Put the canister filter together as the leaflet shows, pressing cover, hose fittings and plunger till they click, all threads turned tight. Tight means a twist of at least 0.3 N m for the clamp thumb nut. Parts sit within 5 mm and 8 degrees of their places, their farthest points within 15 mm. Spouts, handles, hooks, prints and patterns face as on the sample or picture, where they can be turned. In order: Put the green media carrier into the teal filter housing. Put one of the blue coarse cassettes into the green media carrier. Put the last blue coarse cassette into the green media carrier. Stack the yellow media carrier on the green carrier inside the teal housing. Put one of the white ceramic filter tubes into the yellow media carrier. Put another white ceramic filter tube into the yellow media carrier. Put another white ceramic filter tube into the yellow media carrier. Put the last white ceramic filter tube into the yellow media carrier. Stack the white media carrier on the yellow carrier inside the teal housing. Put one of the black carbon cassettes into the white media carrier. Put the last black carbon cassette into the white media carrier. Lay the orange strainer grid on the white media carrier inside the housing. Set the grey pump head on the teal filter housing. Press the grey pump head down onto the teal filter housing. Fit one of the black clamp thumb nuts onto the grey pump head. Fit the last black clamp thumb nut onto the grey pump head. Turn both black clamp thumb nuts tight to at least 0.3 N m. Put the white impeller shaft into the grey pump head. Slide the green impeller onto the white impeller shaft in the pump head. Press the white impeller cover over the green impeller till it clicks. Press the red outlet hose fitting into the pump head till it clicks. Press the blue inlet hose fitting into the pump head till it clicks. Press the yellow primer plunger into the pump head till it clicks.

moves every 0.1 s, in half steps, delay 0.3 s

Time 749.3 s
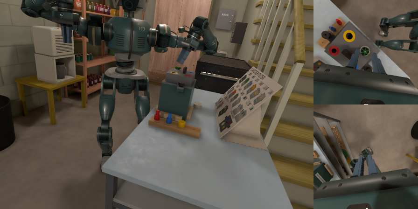C523 R392531477500600500405499530013e332497516 L532539497466594492479500598036e587519560

L590550523513468488500
L582560520513464486500
L567574515512462483500
L551586511512460483500
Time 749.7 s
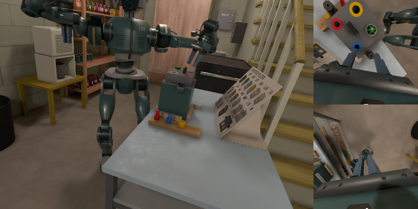C523 R393531477500600500405499530013e332497516 L551543502471595493465496594057e588519573

L536592506510460484500
L528596504508460484500
L520600503507464486500
L514600503505468487500
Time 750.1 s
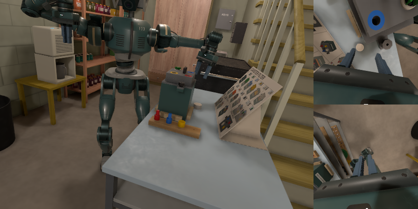C523 R393531477500600500405500530013e332497516 L566559506484599496439493579060e588519581

L511598504504474489500
L508590503501480490500
L504568499500488494500
L501544498
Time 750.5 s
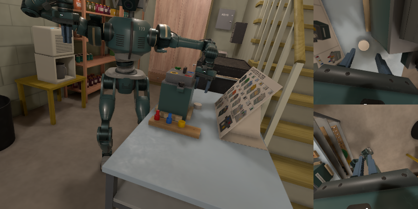C523 R393531477500600500405499530013e332497516 L571581506495600499419497559060e588521581

L500522500500498500500
hold
hold
hold
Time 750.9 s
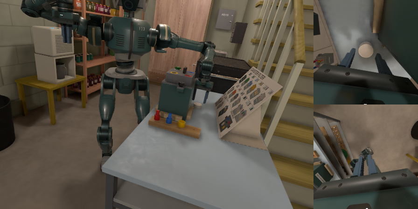C523 R393531477500600500405499530013e332497516 L572597506500600500414500550060e588524578

hold
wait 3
L500510500
L500522500e501498490
L500528500
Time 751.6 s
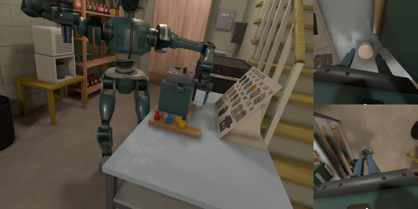C523 R393531477500600500405499530013e332497516 L572598506500600500413500550060e588525578

L501526498
L499524502
L500518500
L500510500
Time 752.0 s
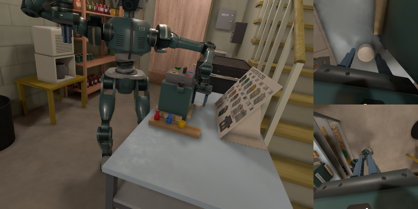C523 R393531477500600500405499530013e332497516 L572602506500600500413500550060e588525577

hold
hold
L499500502500500500477
hold
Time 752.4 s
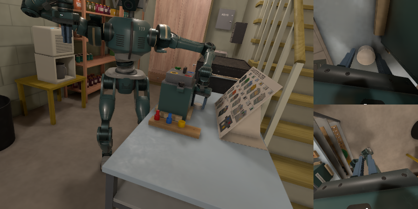C523 R393531477500600500405499530013e332497516 L572605506500600500413500550060e588526576

L500500500
hold
hold
hold
hold
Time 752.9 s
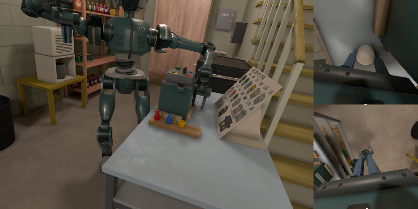C523 R393531477500600500405499530013e332497516 L572605506500600500413500550048e588526576

hold
L500484500
L500464500
L500440500
L500422500
L497408501500506500500
L497400503501512498500
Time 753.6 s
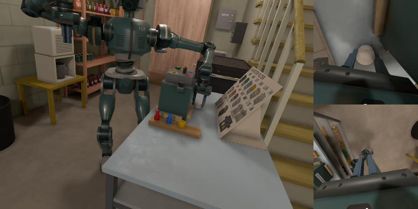C523 R393531477500600500405499530013e332497516 L572602506500600500413500550048e588525577

L494398504503518499500
L492398506502524501500
L487400508500530500500
L481404512500534500500
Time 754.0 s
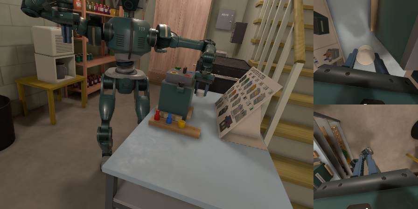C523 R393531477500600500405499530013e332497516 L571582507501600499416501554048e588521580

L473410518502538501500
L462420523502540501500
L449446531500538500500
L438472531500534500500
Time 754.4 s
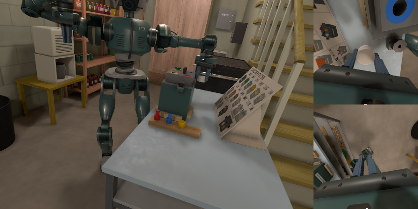C523 R393531477500600500405499530013e332497516 L568560509501600499429501571048e588519581

L428486513502532501500
L420490487501532503500
Re500500500 L419486459501528503500e496500403
L425480440500524500500e486494387
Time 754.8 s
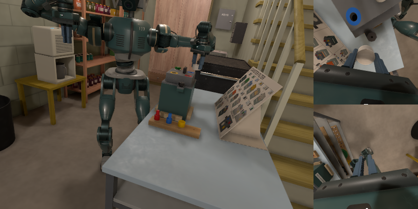C523 R393531477500600500405499530013e332497516 L558547515501600499452501588048e588517580

L433480432500520500500e478482393
L440484435499514502500e473464412
L456488451e478466442
L471492469e486474468
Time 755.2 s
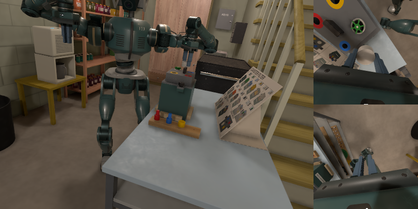C523 R393531477499600500405499530013e332497516 L541544508501600500472500596048e587517560

L486496485e494484487
L498500495500500500500
hold
hold
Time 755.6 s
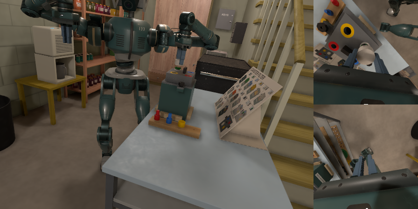C523 R392531477500600500405499530013e332497516 L530541497500600500478500598048e582511546

hold
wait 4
L501514503
L501526503
L500528500
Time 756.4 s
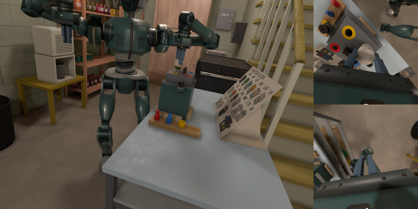C523 R393531477500600500405499530013e332497516 L530541496500600500478500598048e582510545

L500524500
L500522500
L500520500
hold
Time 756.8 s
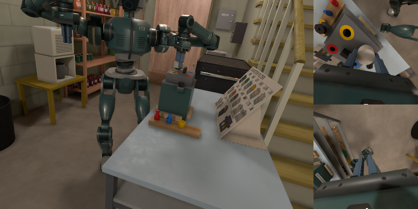C523 R393531477500600500405499530013e332497516 L530545496500600500478500598048e583512546

hold
hold
L500518500
L500530500
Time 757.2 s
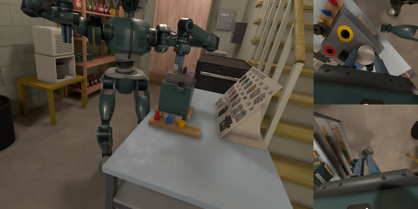C523 R392531477500600500405500530013e332497516 L530548496500600500478500598048e583513547

L502538501
L502542501
hold
L502536501
hold
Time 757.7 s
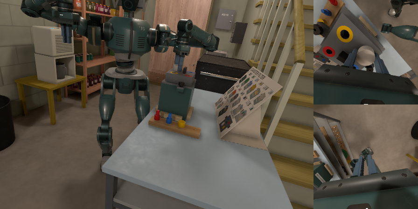C523 R392531477500600500405500530013e332497516 L530550496500600499478501597049e583514547

hold
L502542501
L502548501
L502550501
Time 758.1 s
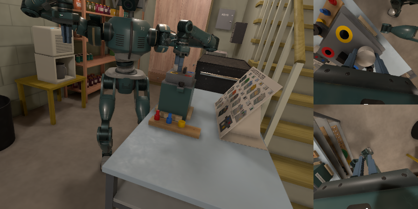C523 R392531477500600500405500530013e332497516 L530550496500600500478500597048e583514547

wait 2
L503504497500500500500
hold
L503504497
R500500500
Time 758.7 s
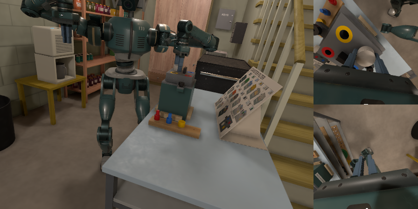C523 R392531477500600500405500530013e332497516 L530550496500600500478500597048e583514547

hold
L503504497
L503502497
L503500497
hold
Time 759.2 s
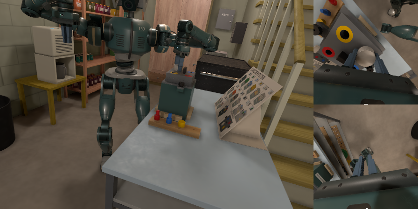C523 R392531477500600500405500530013e332497516 L530550496500600500478500598048e583514547

hold
L503500497500500500510
L503500497500500500507
hold
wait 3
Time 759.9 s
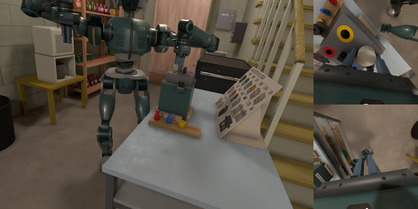C523 R393531477500600500405499530013e332497516 L530550496500600500478500598055e583514547

L500484500
L500468500
L497464501
L498470499
L500484500
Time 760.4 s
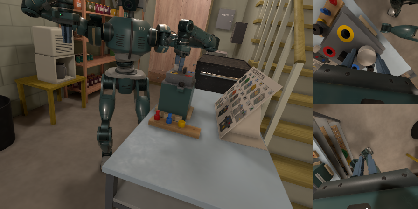C523 R393531477500600500405499530013e332497516 L531549496500600500478500598055e583514547

hold
hold
L500500500500500500460
hold
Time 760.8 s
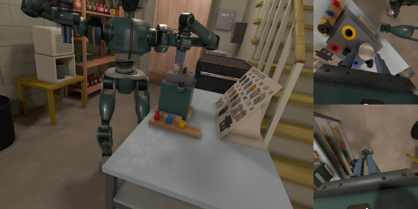C523 R393531477500600500405499530013e332497516 L530542496500600500478500598055e582512545

hold
hold
hold
hold
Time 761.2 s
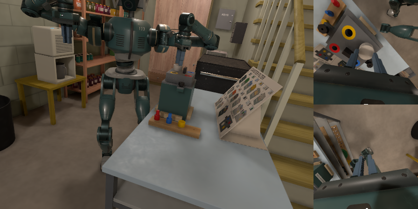C523 R393531477500600500405499530013e332497516 L530542496500600500478500598036e582512545

hold
hold
L500512500
L499522502
L501526503
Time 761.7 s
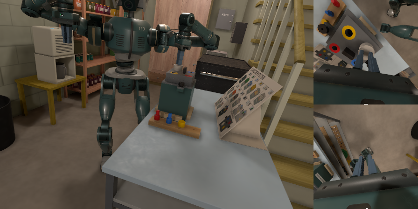C523 R393531477500600500405499530013e332497516 L530542496500600500478500598015e582512545

L502534501
L502544501
L502550501
L502552501
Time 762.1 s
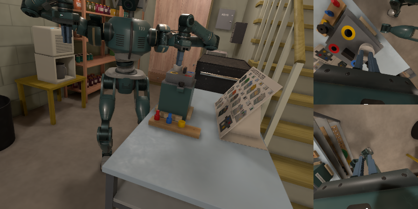C523 R392531477500600500405500530013e332497516 L530543496500600499478501598015e582512546

hold
hold
L502530501
L502510501
L502498501
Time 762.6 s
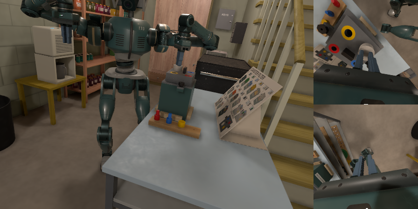C523 R392532478500600500405500530013e332497516 L530543496500600499478501598015e582512546

L502492501500500500516
L500490500
hold
hold
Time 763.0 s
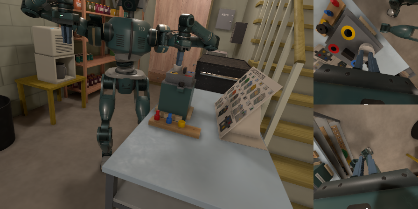C523 R393532477500600500405499530013e332498516 L530543496500600500478500598015e582512545

hold
hold
L489494494e496480494
L476486485e489470482
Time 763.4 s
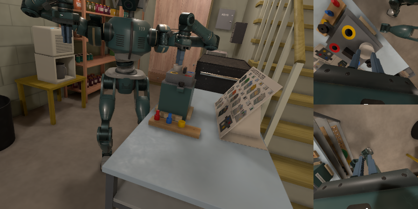C523 R393531477500600500405499530013e332497516 L530542496500600500478500598031e582512545

L454488473500502500500e478476459
L442496465500504500496e467484442
L449500470500506500500
L463502479
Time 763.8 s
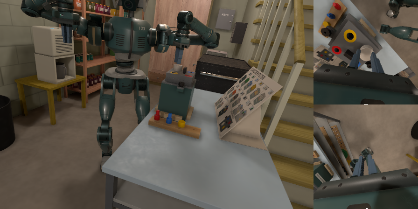C523 R393531477500600500405499530013e332497516 L527540494500600500478500598031e581508543

L482502490
hold
R500500500
L500500500
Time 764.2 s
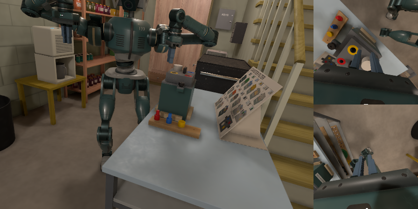C523 R393531477500600500405499530013e332497516 L517540488500600500481500598027e575506533

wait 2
B502498502
B509493509
B518486519
B528479529
B535474536
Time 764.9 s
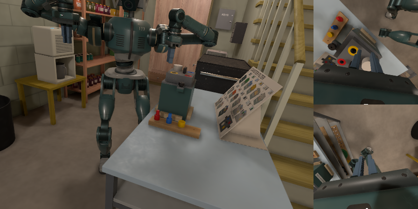C523 R393531477500600500405499530013e332497515 L517540488500600500481500598027e574506532

B540471540
B541469542
B540470542
B537473538
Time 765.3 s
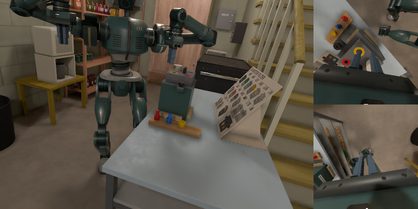C523 R394531463500600500403499524013e332497493 L518540482500600500474500597027e572506529

B532477532
B524482525
B514489516
B505496506
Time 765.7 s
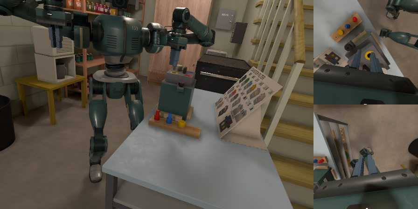C523 R401532433500600500401499510013e334497459 L520540469500600500461500592027e568506525

hold
hold
hold
hold
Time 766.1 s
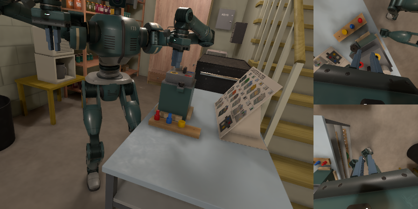C523 R405532422499600501400499505013e337497444 L522540465500600500456500590027e566506522

hold
L494518492500502500500
L488538481500504500500
L483562471500508500500
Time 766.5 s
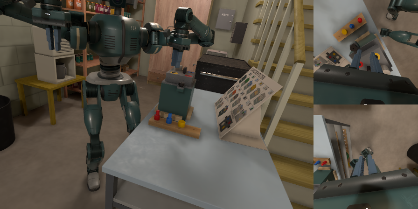C523 R405531423499600500400499505013e337497445 L522540465500600500457500590027e567506523

L479578463500510500500
L476588460500514500500
L475592457498518499500
L473592457498518499500
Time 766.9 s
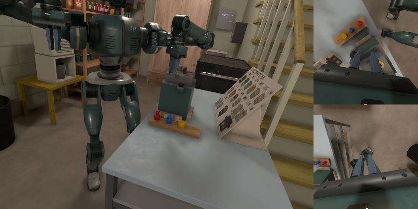C523 R405531423499600500400499505013e337497445 L519550460500600500460500592027e566509519

L473588457498516499500
L472582459498514499500
L473576461500512500500
L481558470500508500500e478522471
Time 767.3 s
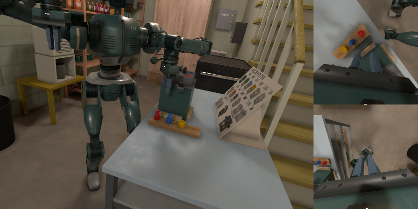C523 R405531423499600500400499505013e337497445 L514570451501600500472500596027e562518510

L488538481497504501500e488510485
L494516492
L499504497
L500500500500500500500
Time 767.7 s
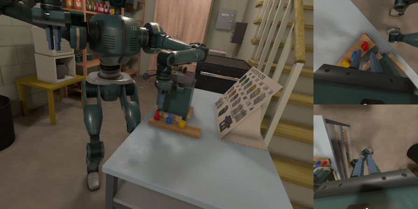C523 R405531423499600500400499505013e337497445 L509585443501600500480500598027e556525502

hold
L500502500
L500512500
L499522502
L499528502
L500528500
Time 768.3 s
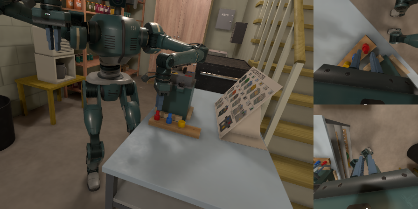C523 R405531423499600500400499505013e337497445 L508586443501600500480500598027e556526501

L501524498
L500518500
L500510500
hold
